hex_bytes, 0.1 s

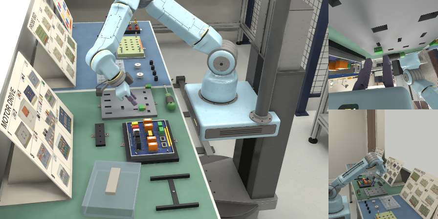R -86 795 1301, 56 82 9, -15 0 99, 26. Base. Camera 852, 2 54 84, 100 -4 0

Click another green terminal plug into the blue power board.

8057F98077F68077E3A42800800800
